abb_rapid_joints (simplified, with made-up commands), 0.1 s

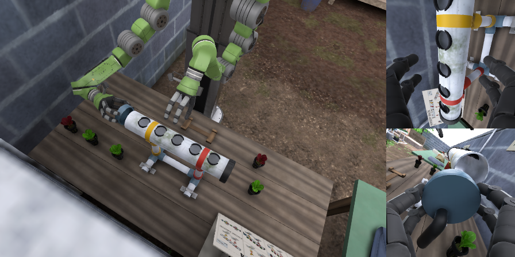R joints 18 18 33 29 135 -129 1, 578 -104 991, 10 100 2, 82 -9 57, 73, tips 20 -44 146, 18 45 146, -18 45 146, -18 -44 146. L joints -11 -15 58 105 40 -131 51, 543 143 1125, 71 0 -71, -71 4 -71, 99, tips 19 58 147, 18 -57 147, -18 -57 147, -18 58 147. Torso joints 734. Base. Camera 935 349 1825, -46 -16 -87, -46 88 8
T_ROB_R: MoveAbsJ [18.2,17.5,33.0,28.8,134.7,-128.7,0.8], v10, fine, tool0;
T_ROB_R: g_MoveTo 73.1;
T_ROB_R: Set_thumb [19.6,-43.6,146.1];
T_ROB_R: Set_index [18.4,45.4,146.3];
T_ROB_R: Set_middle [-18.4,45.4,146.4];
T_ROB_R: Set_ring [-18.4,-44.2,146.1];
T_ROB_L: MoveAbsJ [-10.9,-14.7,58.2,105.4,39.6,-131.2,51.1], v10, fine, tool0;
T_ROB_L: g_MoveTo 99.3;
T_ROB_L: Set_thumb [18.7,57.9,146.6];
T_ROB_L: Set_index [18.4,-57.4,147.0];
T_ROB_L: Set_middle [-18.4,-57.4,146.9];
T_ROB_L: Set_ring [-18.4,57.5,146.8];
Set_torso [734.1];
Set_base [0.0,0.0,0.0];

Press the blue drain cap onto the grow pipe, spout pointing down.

T_ROB_R: MoveAbsJ [16.6,22.1,29.6,26.2,136.6,-131.6,-1.7], v200, fine, tool0;
T_ROB_R: g_MoveTo 58.4;
T_ROB_R: Set_thumb [18.4,8.2,125.2];
T_ROB_R: Set_index [22.4,-25.6,107.3];
T_ROB_R: Set_middle [-14.4,-25.6,107.4];
T_ROB_R: Set_ring [-14.4,25.8,106.1];
T_ROB_L: MoveAbsJ [-11.0,-14.8,58.2,105.5,39.6,-131.3,51.2], v10, fine, tool0;
T_ROB_L: g_MoveTo 99.6;
T_ROB_L: Set_thumb [18.7,58.1,146.6];
T_ROB_L: Set_index [18.4,-57.7,146.9];
T_ROB_L: Set_middle [-18.4,-57.1,146.9];
T_ROB_L: Set_ring [-18.4,57.2,146.7];
Set_base [0.0,-0.1,0.0];
